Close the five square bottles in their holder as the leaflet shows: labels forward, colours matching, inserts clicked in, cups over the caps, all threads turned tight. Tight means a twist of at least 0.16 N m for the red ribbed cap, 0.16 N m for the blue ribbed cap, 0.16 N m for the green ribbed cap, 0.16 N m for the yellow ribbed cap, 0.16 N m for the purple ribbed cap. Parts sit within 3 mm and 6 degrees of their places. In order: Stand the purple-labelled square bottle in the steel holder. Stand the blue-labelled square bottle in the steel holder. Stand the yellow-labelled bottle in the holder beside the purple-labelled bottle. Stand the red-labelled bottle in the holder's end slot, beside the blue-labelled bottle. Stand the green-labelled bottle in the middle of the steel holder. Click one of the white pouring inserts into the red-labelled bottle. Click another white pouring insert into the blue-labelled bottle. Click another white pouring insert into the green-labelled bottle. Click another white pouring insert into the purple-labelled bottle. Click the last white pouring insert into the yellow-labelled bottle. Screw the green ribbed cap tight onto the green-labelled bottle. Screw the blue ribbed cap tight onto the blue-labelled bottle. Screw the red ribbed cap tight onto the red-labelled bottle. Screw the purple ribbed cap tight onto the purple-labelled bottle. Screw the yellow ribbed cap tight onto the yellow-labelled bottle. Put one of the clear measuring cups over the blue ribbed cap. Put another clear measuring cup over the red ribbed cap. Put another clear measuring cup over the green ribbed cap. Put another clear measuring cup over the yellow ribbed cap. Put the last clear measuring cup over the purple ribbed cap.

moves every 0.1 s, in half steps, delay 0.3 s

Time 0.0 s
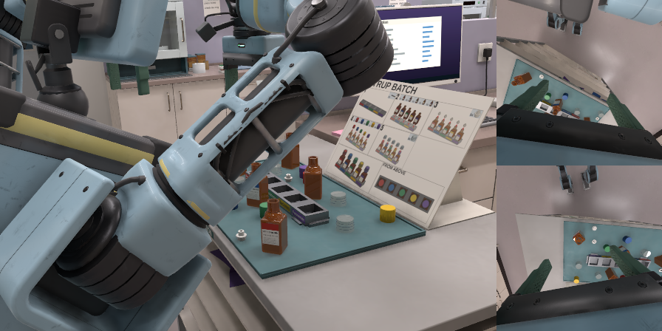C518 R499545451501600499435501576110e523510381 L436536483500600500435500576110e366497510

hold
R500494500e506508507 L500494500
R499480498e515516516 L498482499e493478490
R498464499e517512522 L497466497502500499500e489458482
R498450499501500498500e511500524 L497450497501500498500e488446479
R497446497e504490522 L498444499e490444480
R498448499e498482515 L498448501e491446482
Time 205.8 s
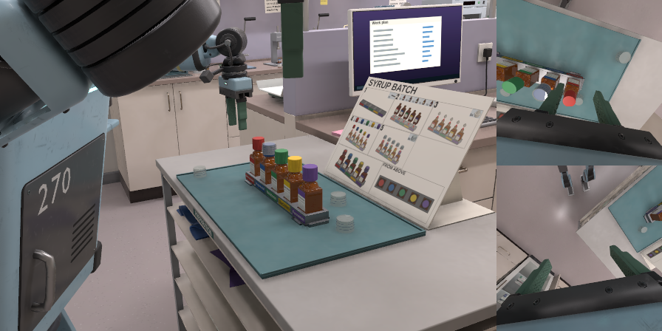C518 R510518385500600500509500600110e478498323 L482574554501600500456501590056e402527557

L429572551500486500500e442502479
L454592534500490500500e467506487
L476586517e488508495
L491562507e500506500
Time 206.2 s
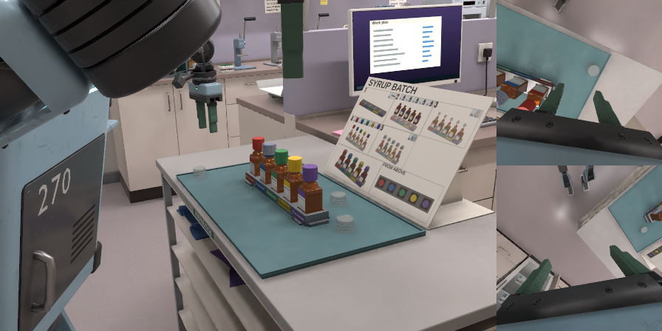C518 R510518385500600500509500600110e478498323 L463581568500600500447500585056e386526552

L498536501e502504501
L500516500500498500500
L500502500
hold
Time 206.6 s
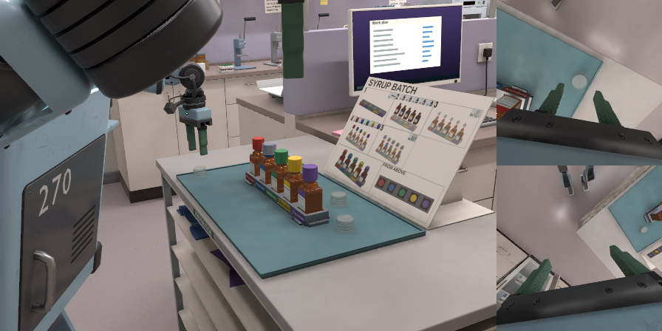C518 R510519385500600499509500600110e478498323 L458598571500600500444500583056e385528551

hold
hold
L500516500
L500534500
L500548500
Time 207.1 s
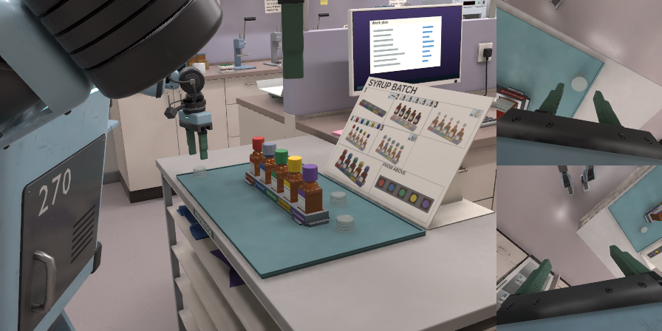C518 R510519385500600499509501600110e478498323 L458598571500600500443500582056e385528551

L502552501
L502542499
L500524500e502510501
L498510501
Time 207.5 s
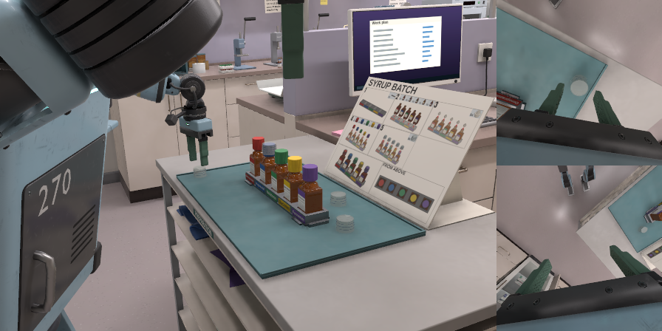C518 R510519385500600499509501600110e478498323 L458606571500600500443500582056e387528552

hold
L500500500
L502500499500500500474
hold
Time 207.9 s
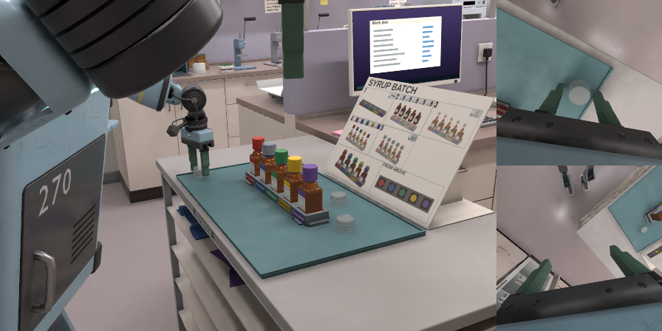C518 R510519385500600499509501600110e478498323 L458611571500600500443500582056e387530553

L500500500
hold
hold
hold
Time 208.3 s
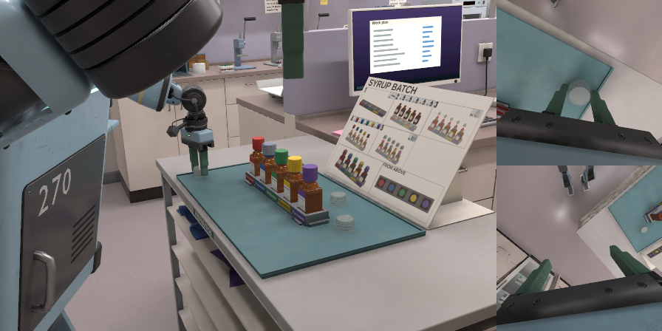C518 R510519385500600499509501600110e478498323 L458611571500600500443500582038e388530553

L500482500
L500460500500500500504
L503428497
L511400495e491490496
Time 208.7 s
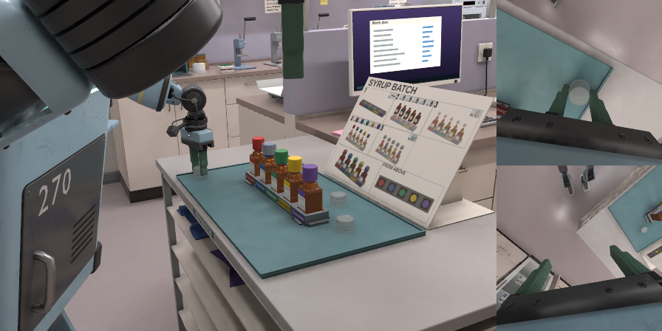C518 R510519385500600499509501600110e478498323 L458610571500600500443500582037e387529553

L526386488e505494503
L543388482e526494509
L568408470e557496519
L590432460e582502524
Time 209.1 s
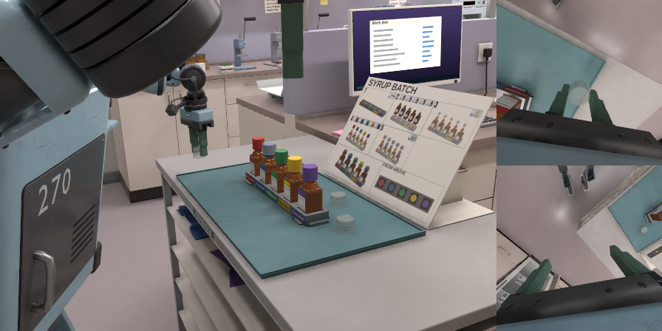C518 R510518385500600499509501600110e478498323 L461590570501600500443500582037e386527552

L607460453e601504525
L613484451e612504520
L613498451e610510512
L603502454
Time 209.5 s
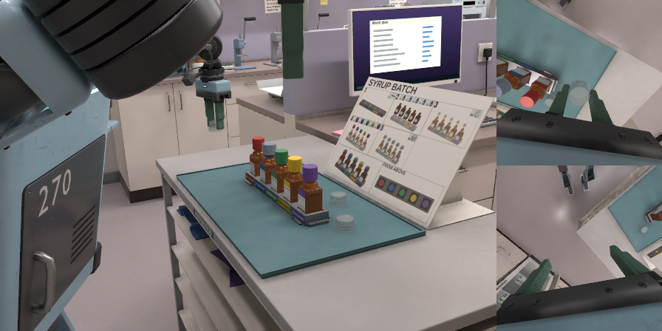C518 R510518385500600499509501600110e478498323 L478575563500600500443500582037e401527557

L574508468
L539516483
L515514494
hold
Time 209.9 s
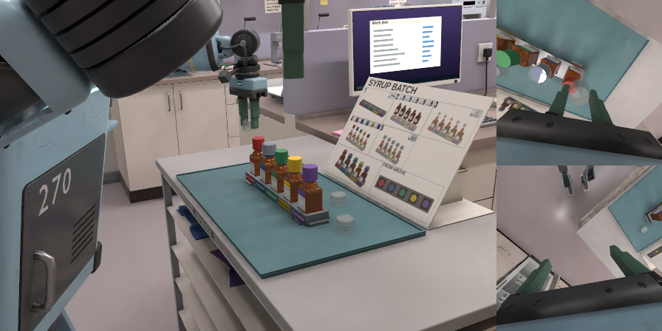C518 R510519385500600499509501600110e478498323 L499575554499600500443500582037e423529558

hold
hold
L499510498
L500522500
L500532500
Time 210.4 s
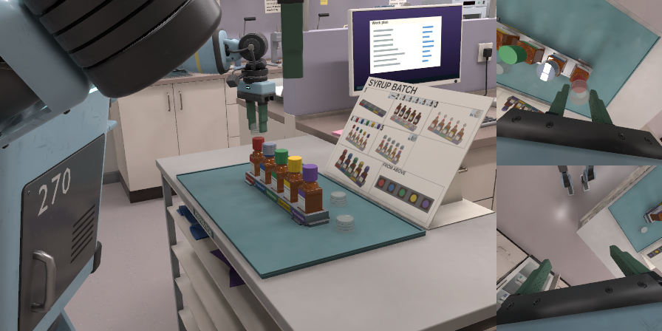C518 R510519385500600499509501600110e478498323 L501577553500600500443500582037e424529558

L498536501
L500532500
L500522500
L500512500
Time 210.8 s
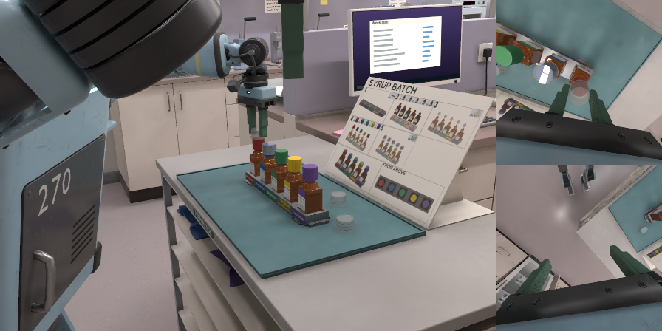C518 R510519385500600499509501600110e478498323 L501582553500600500443500582037e424529558

hold
hold
hold
L500502500500500500514
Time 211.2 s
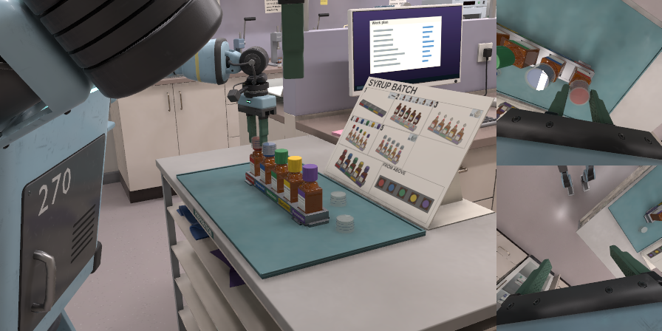C518 R510519385500600499509500600110e478498323 L501586553500600500443500582038e424529558

hold
hold
hold
L501490502500496500504
L501476502500488500500
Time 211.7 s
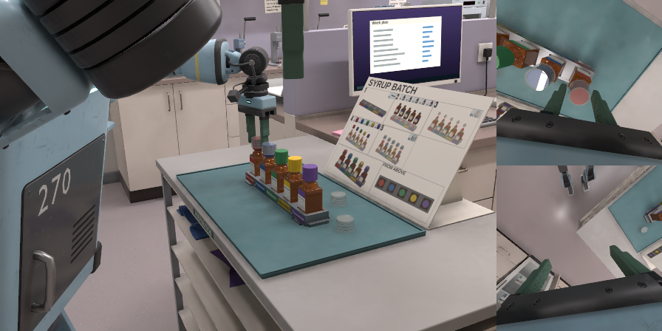C518 R510519385500600499509501600110e478498323 L501586553500600500443500582052e424529558

L503466503500468500500
L506460507500442500500
L510462512500422500500
L513468515498412501500
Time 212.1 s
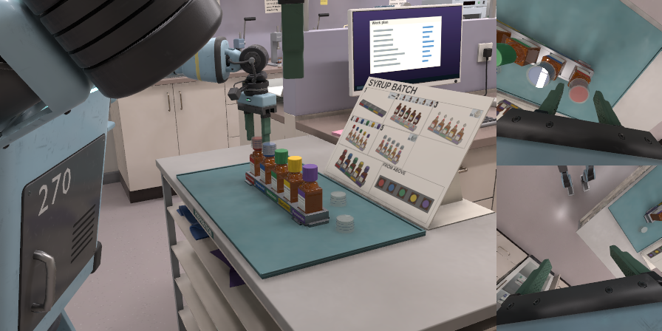C518 R510519385500600499509501600110e478498323 L501583553500600500438500578056e424529558

L516476518498408501500
L517484522500406500500
L520490526500408500500
L520496527500408500500
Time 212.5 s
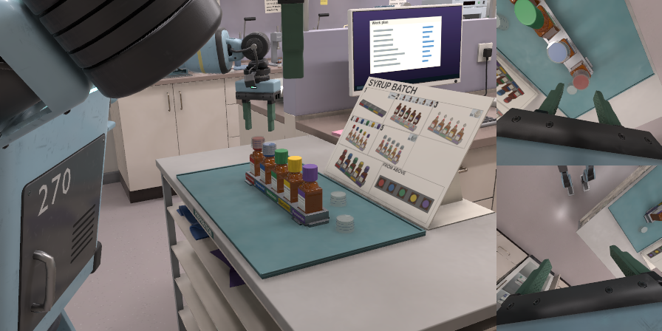C518 R510519385500600499509501600110e478498323 L503575556500600500405500531056e427529558

L520498527500406500500
L522500527500406500500
L520504527500408500500
L520508526500408500500
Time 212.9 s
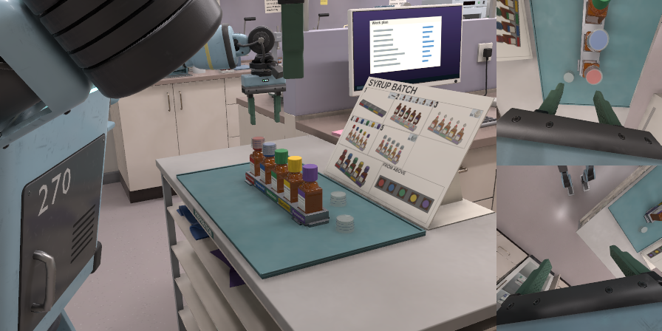C518 R510519385500600499509501600110e478498323 L507573561500600500407500463056e432530557

L516516520500408500500
L510526512500408500500
L504534505502406499500
L501534502502406499500
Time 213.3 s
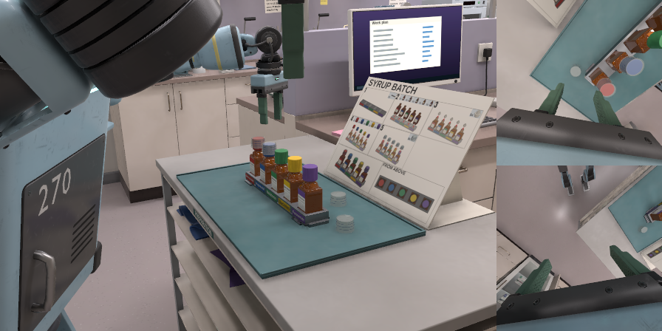C518 R510519385500600499509501600110e478498323 L512575567500600499453499412056e436531556

L500534500500408500500
L500536500500408500500
L500546500500414500500
L500560500499424498500
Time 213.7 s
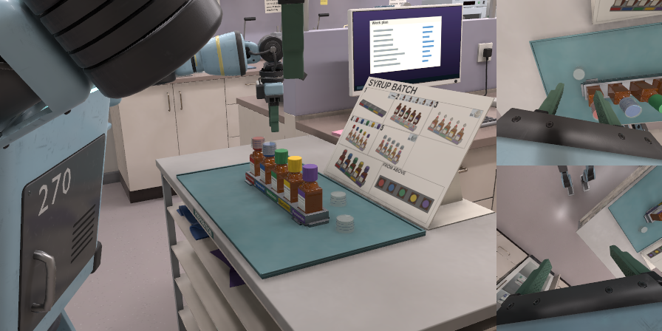C518 R510519385500600499509501600110e478498323 L513582568500600500520500402056e436532556

L500562500499446498500
L498550501500474500500
L500532500
hold
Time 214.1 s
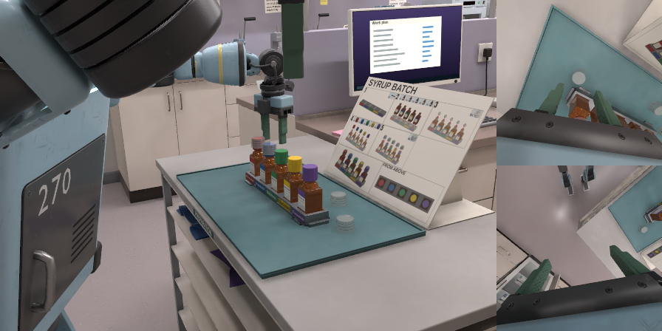C518 R510519385500600499509500600110e478498323 L513593568500600500572500430056e436533556

L500502500
hold
hold
hold
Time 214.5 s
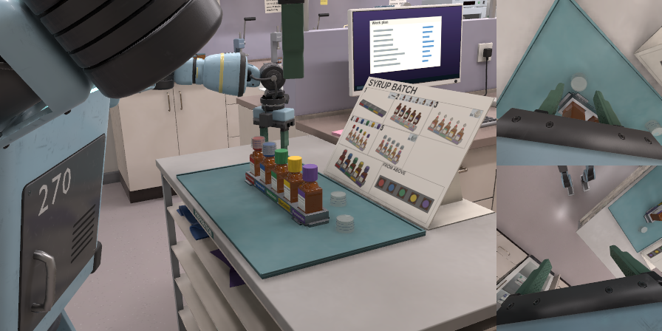C518 R510519385500600499509501600110e478498323 L513598568500600500576500435056e437534556

L500516500
L500534500
L500548500
L500552500
L500542500
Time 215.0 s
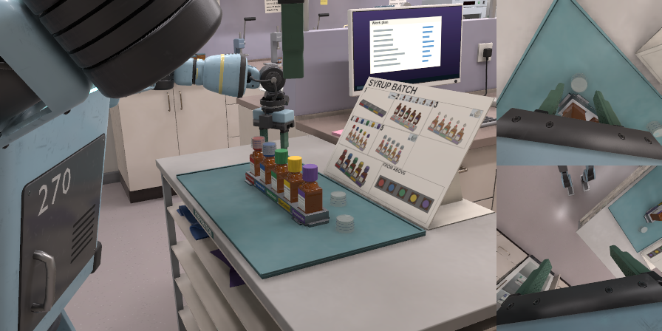C518 R510519385500600499509500600110e478498323 L512602568500600500576500435056e437535556

L500526500
L500512500
hold
hold
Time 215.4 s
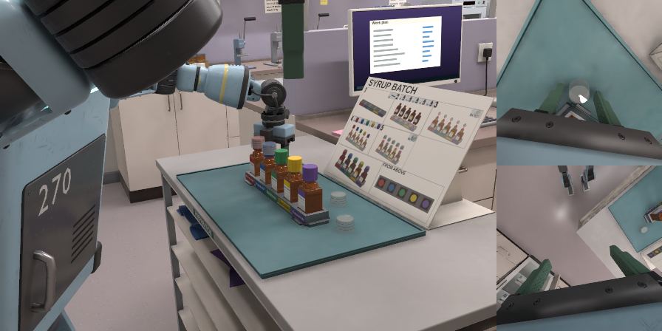C518 R510519385500600499509501600110e478498323 L513611568500600500576500435056e439537555

L500500500500500500474
hold
hold
hold
hold
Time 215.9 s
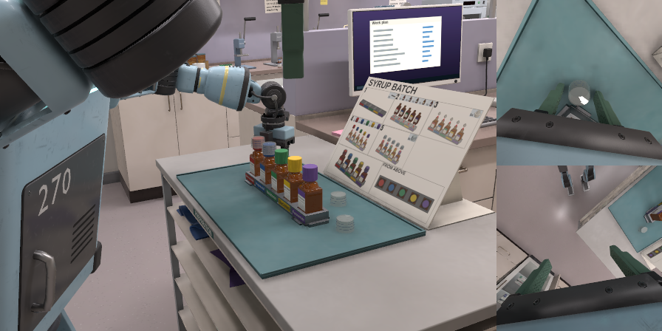C518 R510519385500600499509501600110e478498323 L512611568500600500576500435044e439537555

hold
L500484500
L500462500
L500430500
L501406496
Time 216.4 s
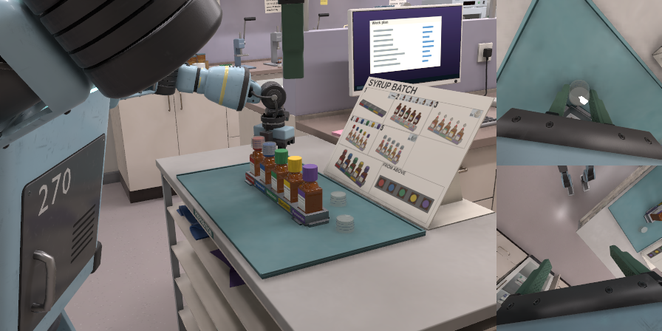C518 R510519385500600499509501600110e478498323 L512611568500600500576500435037e438536555

L499390490
L500388477
L502394456
L503410430
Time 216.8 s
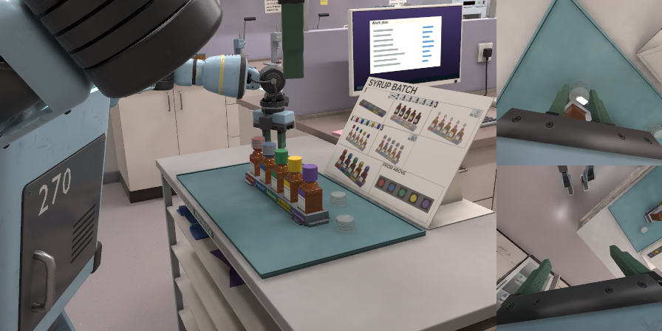C518 R510519385500600499509501600110e478498323 L513594567500600500576500435037e436533556

L503436408
L504462391
L506484382498500501500
L503498380
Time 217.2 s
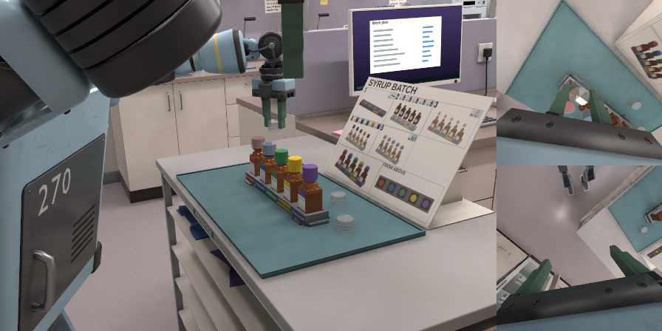C518 R510519385500600499509501600110e478498323 L513573556500600501576500435037e437531556

L503512387
L503524401e534506488
L501534439
L501534475
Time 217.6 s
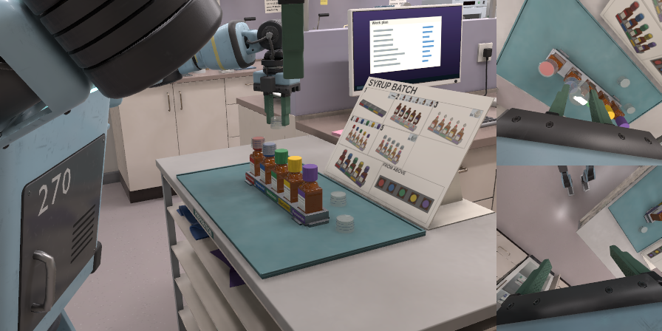C518 R510519385500600499509501600110e478498323 L514570531500600501576500435037e443533554

L499526496
L500508500
hold
hold
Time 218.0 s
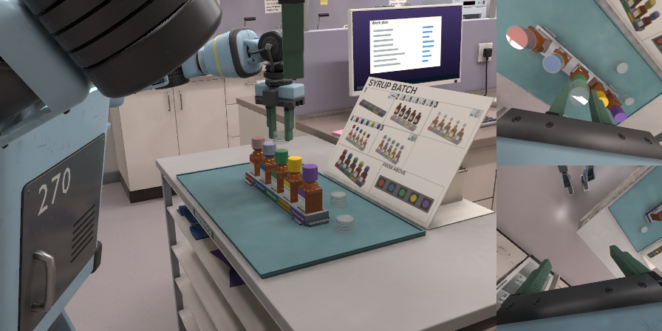C518 R510519385500600499509501600110e478498323 L514577520500600500576500435037e445534553

hold
hold
L501512502
L501522502
L500532500
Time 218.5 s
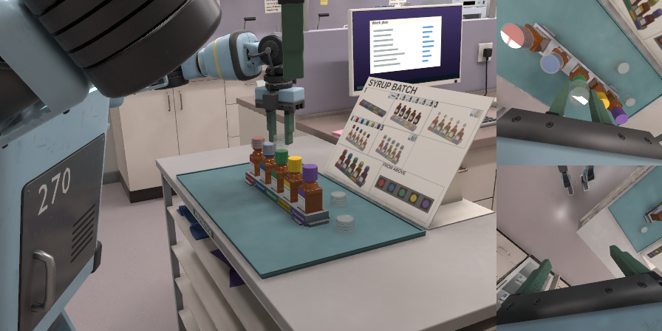C518 R510519385500600499509501600110e478498323 L514577520500600500576500435037e445534553

L500536500
L500532500
L500524500
L500512500
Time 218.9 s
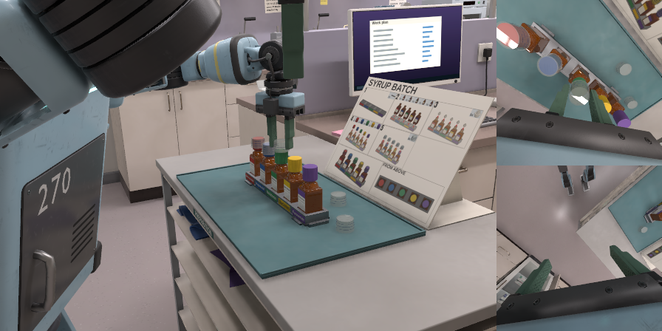C518 R510519385500600499509501600110e478498323 L514582520500600500576500435037e445535554

hold
hold
L500502500500500500514
hold
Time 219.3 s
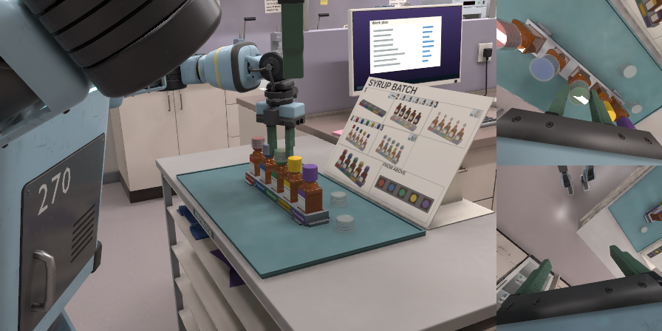C518 R510519385500600499509500600110e478498323 L514586520500600500576500435038e444535554

hold
hold
L500498500500500500504
L500486500
